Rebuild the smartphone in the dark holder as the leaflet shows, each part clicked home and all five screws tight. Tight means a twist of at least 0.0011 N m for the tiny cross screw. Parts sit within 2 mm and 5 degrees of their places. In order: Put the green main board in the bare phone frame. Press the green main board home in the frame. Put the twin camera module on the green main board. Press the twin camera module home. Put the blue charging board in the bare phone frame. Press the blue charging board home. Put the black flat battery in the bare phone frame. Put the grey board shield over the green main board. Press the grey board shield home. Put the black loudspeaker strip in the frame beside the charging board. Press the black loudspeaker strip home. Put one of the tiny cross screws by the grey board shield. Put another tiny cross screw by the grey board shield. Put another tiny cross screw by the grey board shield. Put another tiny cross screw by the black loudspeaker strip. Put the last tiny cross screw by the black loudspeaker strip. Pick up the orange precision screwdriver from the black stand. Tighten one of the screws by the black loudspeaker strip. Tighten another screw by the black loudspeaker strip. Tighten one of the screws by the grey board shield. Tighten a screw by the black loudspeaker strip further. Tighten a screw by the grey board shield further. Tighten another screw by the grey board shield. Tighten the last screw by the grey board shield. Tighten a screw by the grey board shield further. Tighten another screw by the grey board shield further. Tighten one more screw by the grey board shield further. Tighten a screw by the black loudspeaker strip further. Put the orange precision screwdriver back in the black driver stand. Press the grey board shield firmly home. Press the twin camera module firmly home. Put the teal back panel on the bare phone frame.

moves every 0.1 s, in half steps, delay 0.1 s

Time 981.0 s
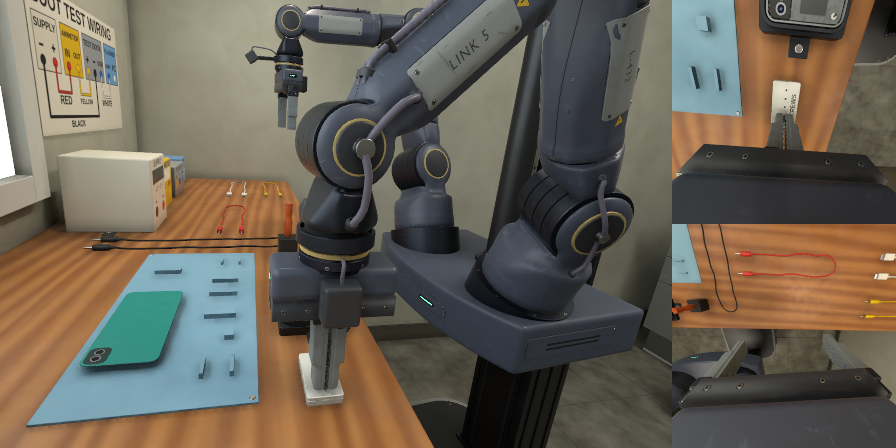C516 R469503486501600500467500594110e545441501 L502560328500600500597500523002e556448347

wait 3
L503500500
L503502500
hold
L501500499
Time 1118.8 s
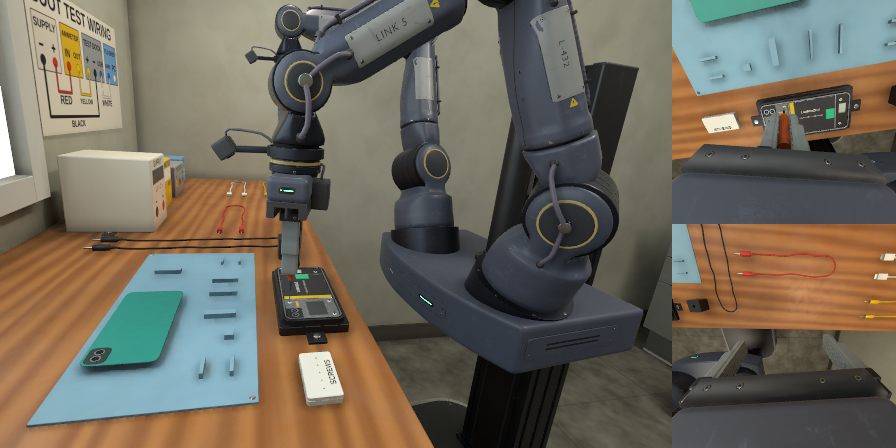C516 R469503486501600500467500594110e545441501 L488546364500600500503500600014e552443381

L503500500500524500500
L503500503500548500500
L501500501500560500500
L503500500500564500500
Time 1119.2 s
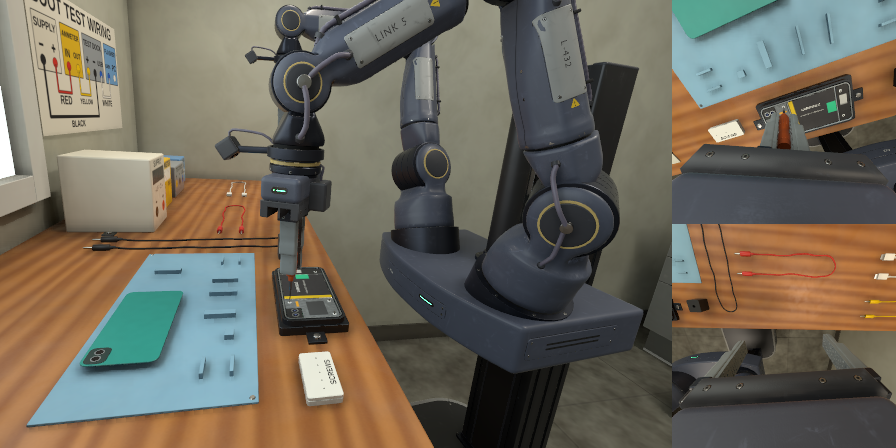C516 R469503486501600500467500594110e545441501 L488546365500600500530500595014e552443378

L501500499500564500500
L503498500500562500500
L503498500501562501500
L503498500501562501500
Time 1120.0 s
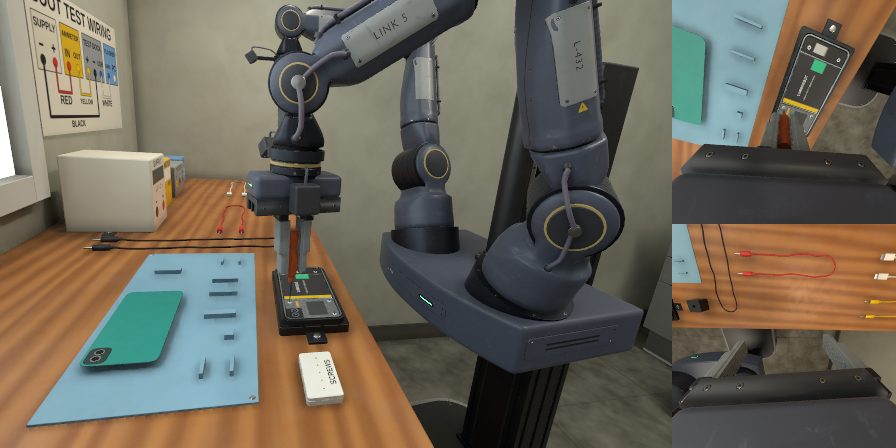C516 R469503486501600500467500594110e545441501 L488546365500600500593500537014e553443369

L503498500500564500500
L503500500500564500500
L503498500500564500500
L503498500500558500500
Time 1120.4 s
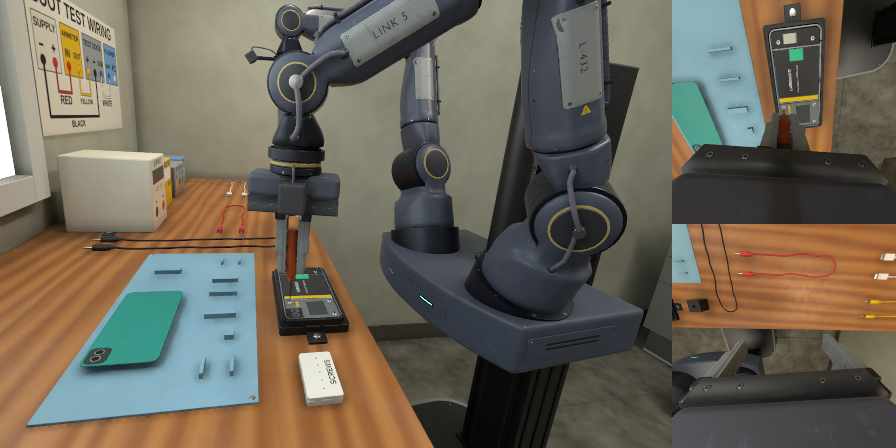C516 R469503486501600500467500594110e545441501 L489546365500600500600500491014e554443365

L501498499500536500500
hold
hold
L503500500500500500500
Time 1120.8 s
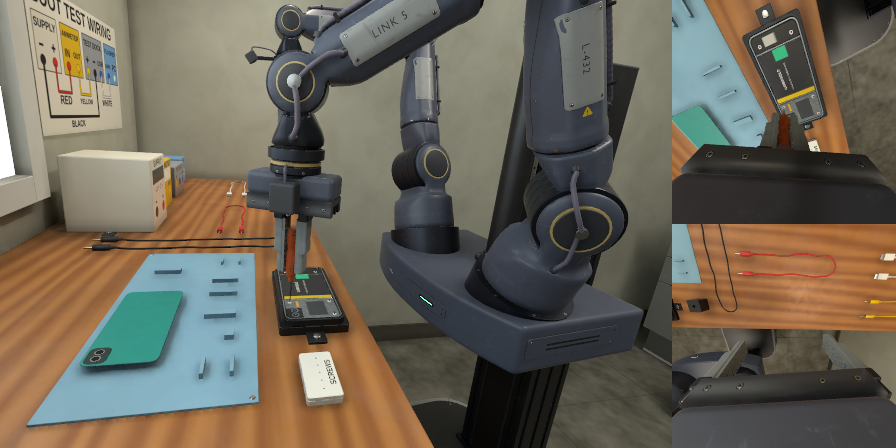C516 R469503486501600500467500594110e545441501 L489546365500600500597500476014e554444364

L503500500500508500500
L503500500500550500500
L501498499500594500500
L501498499500620500500
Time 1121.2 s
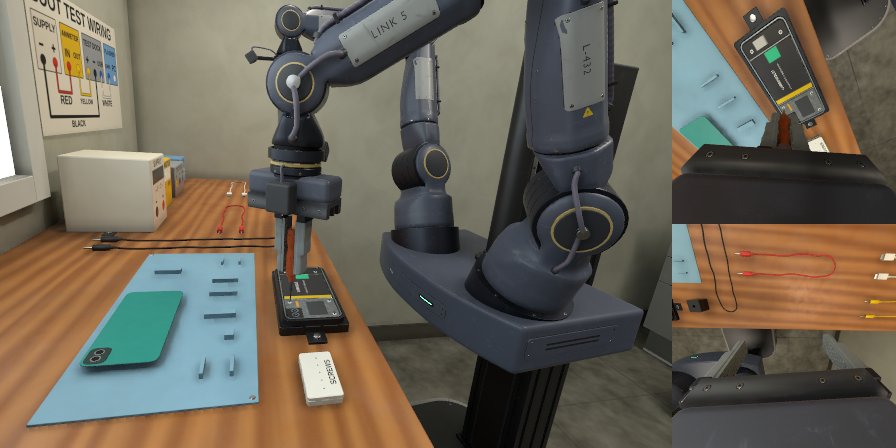C516 R469503486501600500467500594110e545441501 L489546365500600500584500446014e554444361

L501498499500626500500
L503500500500628500500
L503500500500616500500
L501498499500578500500
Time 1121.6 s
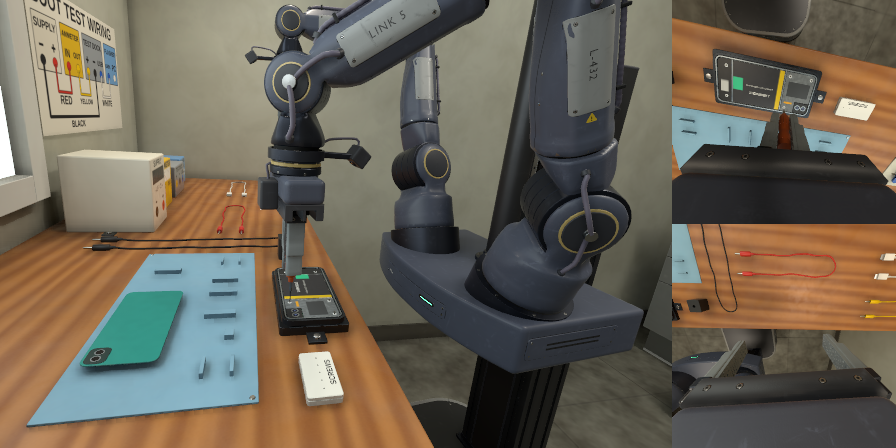C516 R469503486501600500467500594110e545441501 L489546365500600500512500401014e554445355

L501498499500532500500
hold
hold
L501500501500548500500
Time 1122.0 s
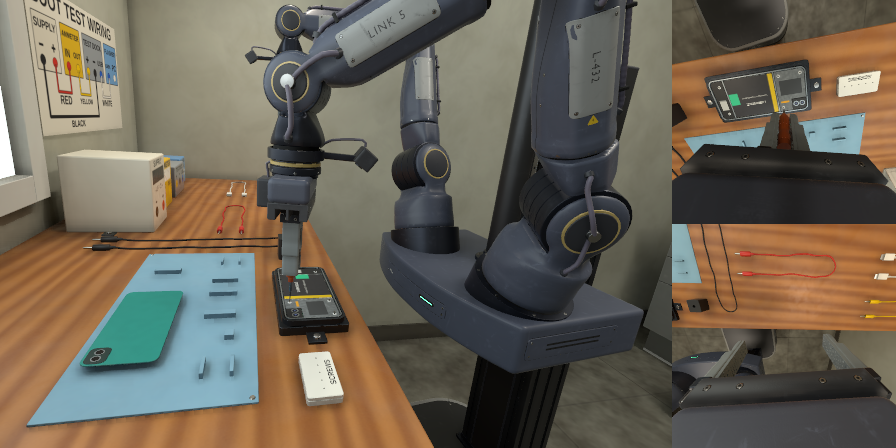C516 R469503486501600500467500594110e545441501 L489546364500600500498500400014e554446354

L501500501500598500500
L503498500500624500500
L501498499500624500500
L501500499500626500500
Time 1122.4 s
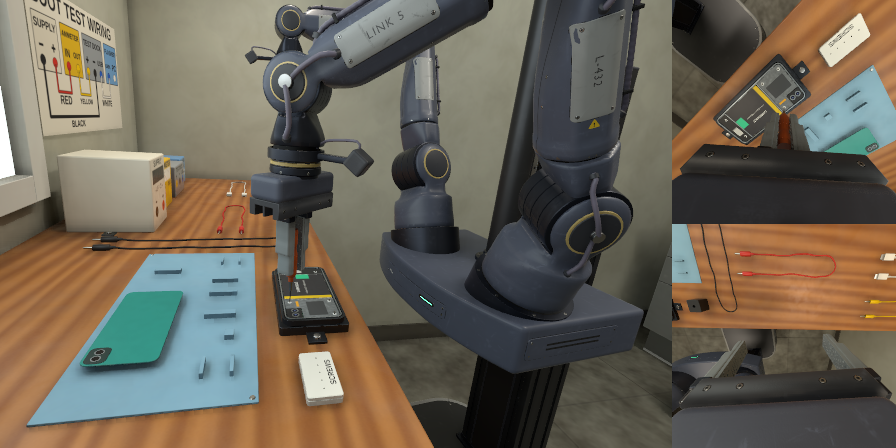C516 R469503486501600500467500594110e545441501 L489546365500600500429500429014e554447350

L500500500500620500500
L501498501500578500500
L501498501501532501500
hold
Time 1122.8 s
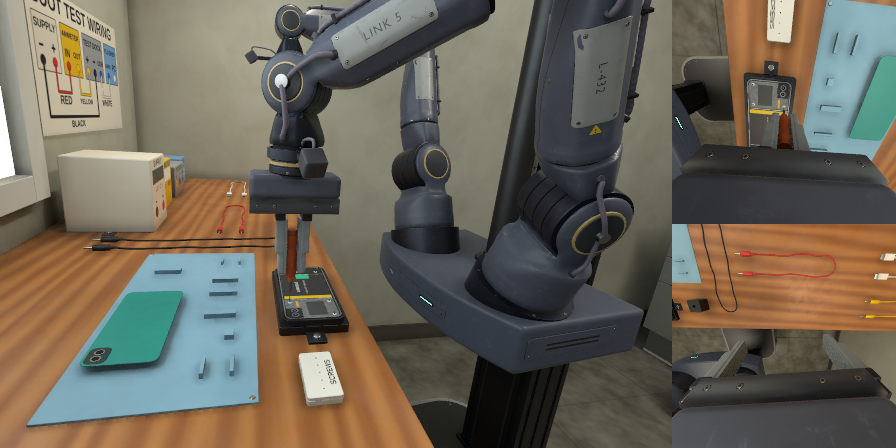C516 R469503486501600500467500594110e545441501 L488546365500600500402500479014e554449346

hold
L501500499500550500500
L501500499500600500500
L503498500500622500500
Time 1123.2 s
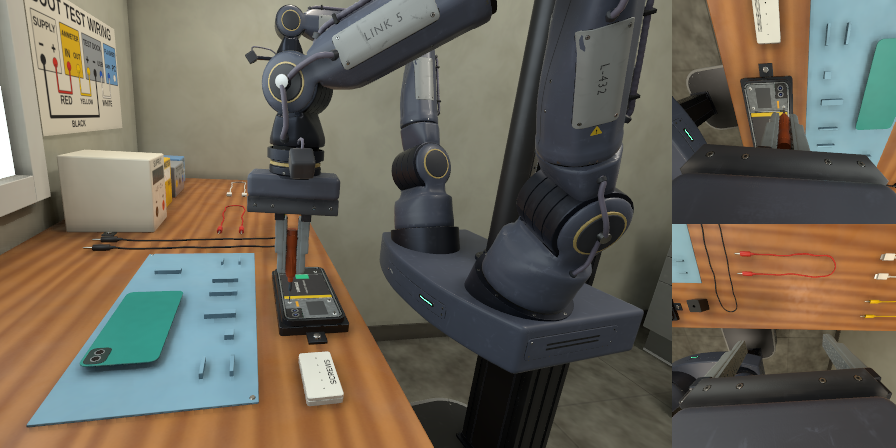C516 R469503486501600500467500594110e545441501 L488546365500600500401500512014e554450344

L503498500499624501500
L503500500499624501500
L501500501500626500500
L501500501500626500500
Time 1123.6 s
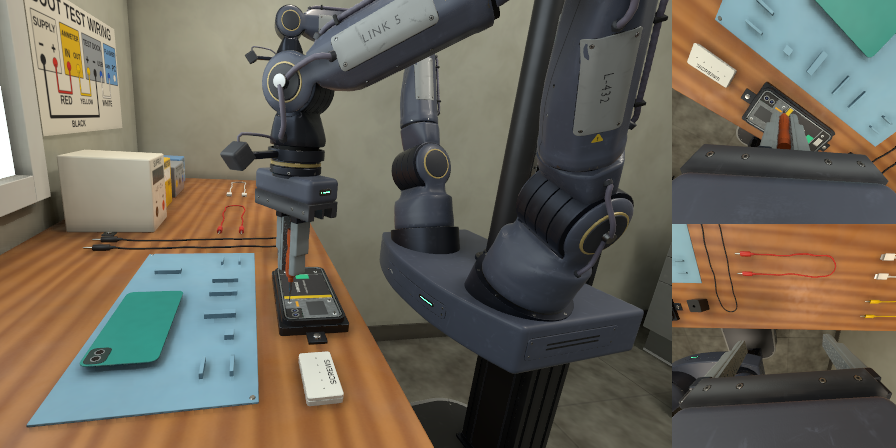C516 R469503486501600500467500594110e545441501 L488546365500600500447500585014e554452339

L501498501500618500500
L503498500500578500500
L503498500500530500500
hold
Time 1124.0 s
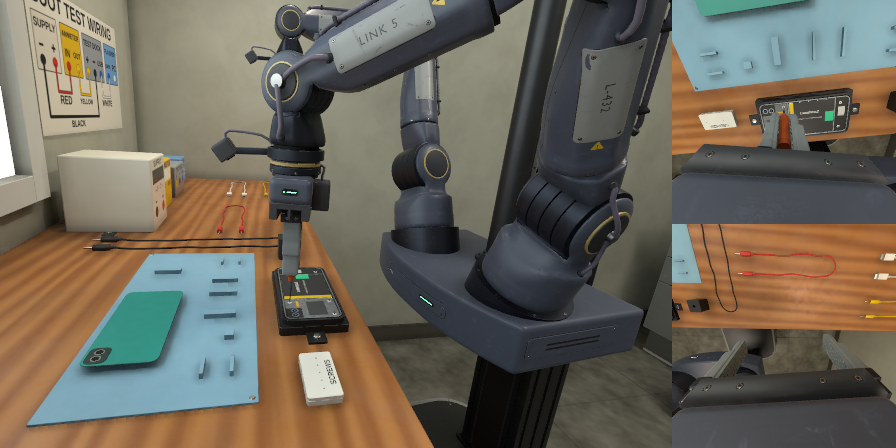C516 R469503486501600500467500594110e545441501 L488546365500600500500500600014e554454336

hold
L500500500500500500500
hold
L503496500
L503492500500492500500
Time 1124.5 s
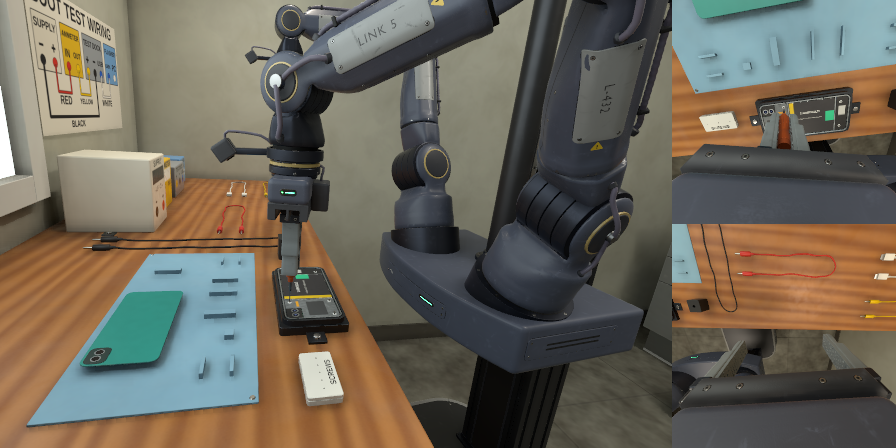C516 R469503486501600500467500594110e545441501 L488546365500600500500500600014e554455336

L503492500500452500500
L501496499500406500500
L501498499500378500500
L501498499500374500500
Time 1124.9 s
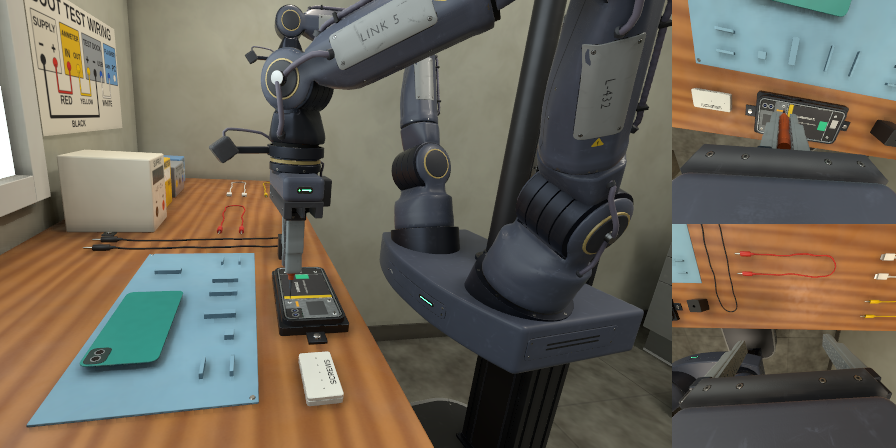C516 R469503486501600500467500594110e545441501 L488545365500600500448500585014e554452339

L503498500499376501500
L503498500499372501500
L503498500500374500500
L501498499500374500500
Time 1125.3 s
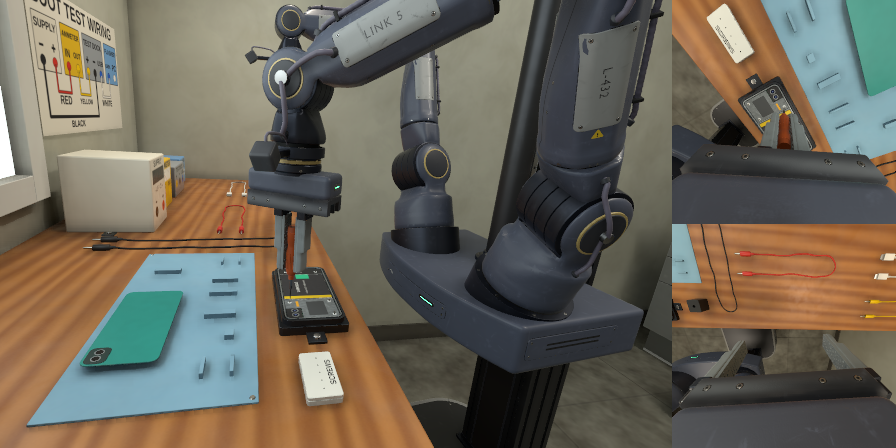C516 R469503486501600500467500594110e545441501 L489545364500600500401500513014e555449344

L500498500500376500500
L501498501500374500500
L503500500500376500500
L503500500500372500500
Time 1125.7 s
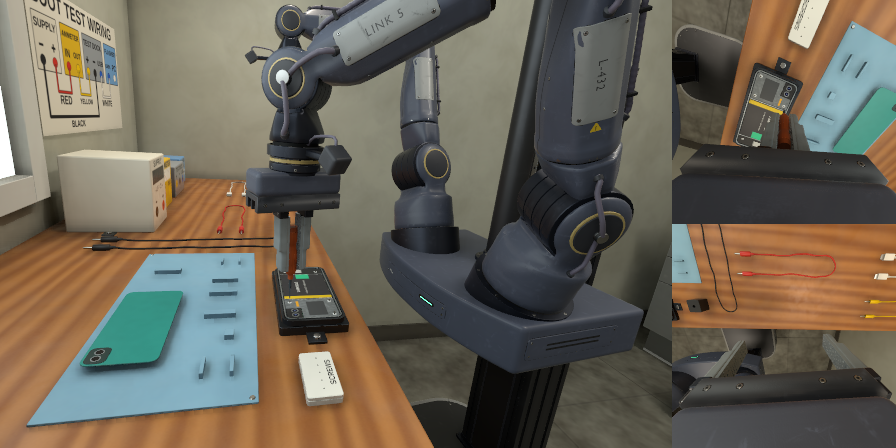C516 R469503486501600500467500594110e545441501 L488545364500600500427500432014e555447349

L503498500500372500500
L503498500500376500500
L503498500500372500500
L503500500500372500500
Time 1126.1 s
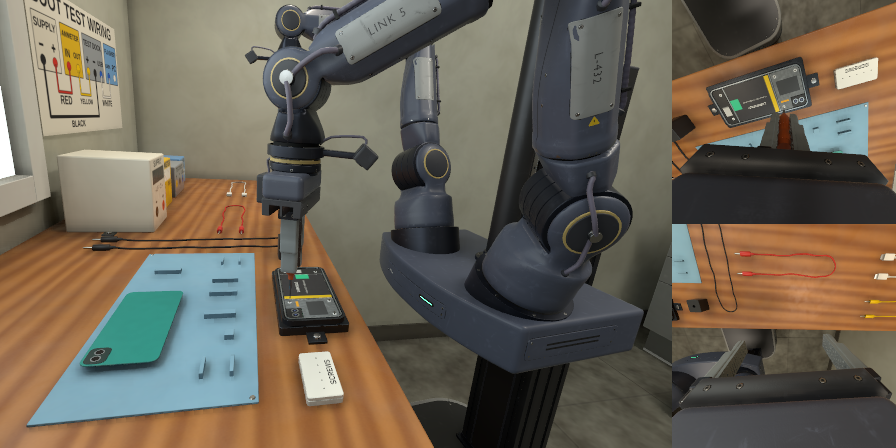C516 R469503486501600500467500594110e545441501 L489545364500600500509500400014e555445355

L501498501500376500500
L501498501499374501500
L501498499499374501500
L503500500500374500500
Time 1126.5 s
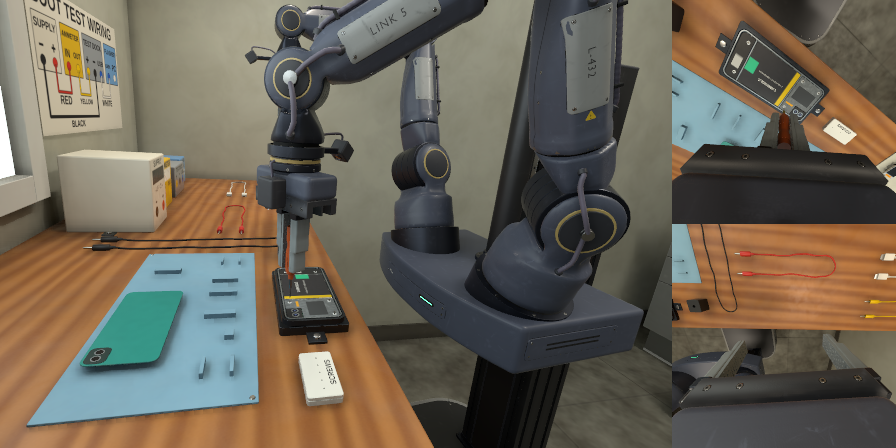C516 R469503486501600500467500594110e545441501 L489545365500600500583500445014e554444361

L503498500501376501500
L501498501501374501500
L501498499500376500500
L500500500500374500500
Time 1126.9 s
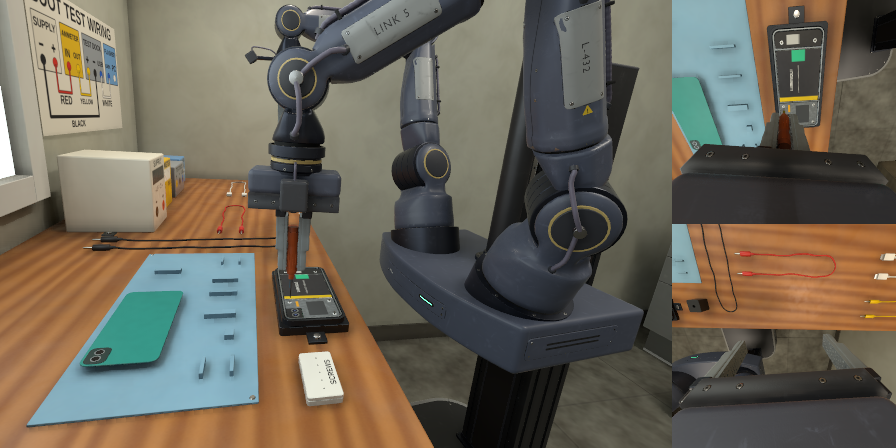C516 R469503486501600500467500594110e545441501 L489545365500600500596500529014e554443367

L500498500500374500500
L503500500500374500500
L503500500500376500500
L503500500500384500500e488504555
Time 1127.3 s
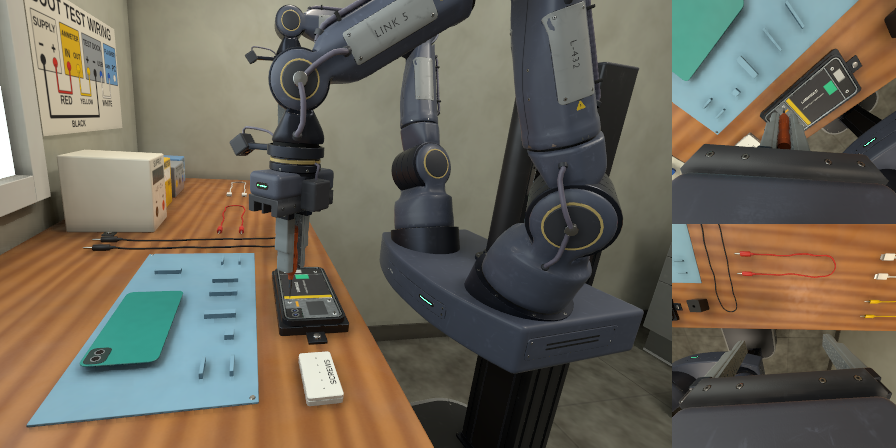C516 R469503486501600500467500594110e545441501 L488545365500600500536500593014e553443376

L501500499500424500500
hold
L501500499499494501500
hold
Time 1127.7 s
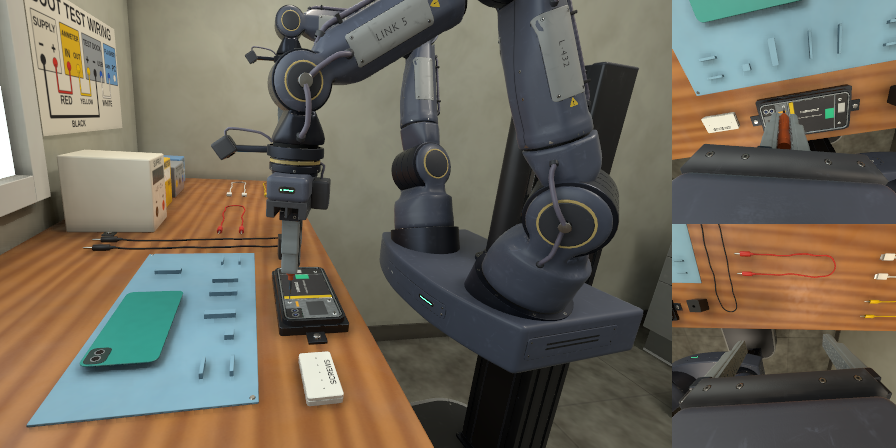C516 R469503486501600500467500594110e545441501 L488545365500600500503500600014e552443381

L503498500500500500500
hold
hold
L503500500
L503502500500508500500e495504514
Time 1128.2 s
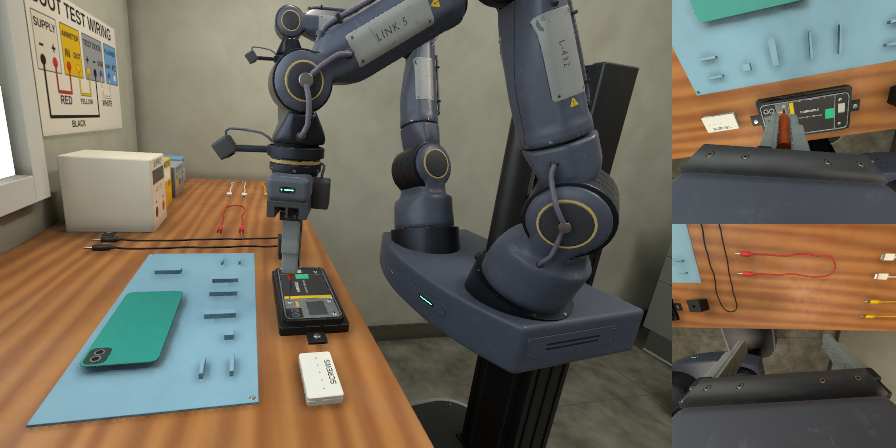C516 R469503486501600500467500594110e545441501 L488545365500600500503500600014e552443381

L503502500500550500500e497502503
L503502500500594500500
L501500499500620500500
L501500499500626500500
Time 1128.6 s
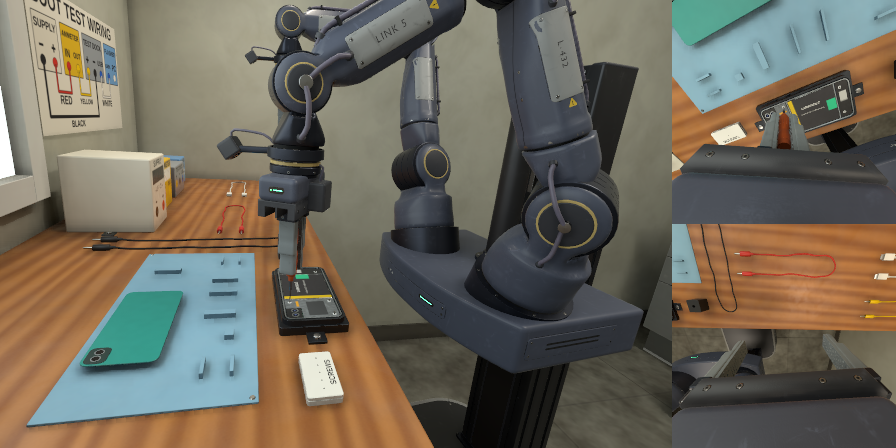C516 R469503486501600500467500594110e545441501 L488546365500600500545500589014e552443378

L503498500500626500500
L504498499500624500500
L503498500500624500500
L501498499500626500500
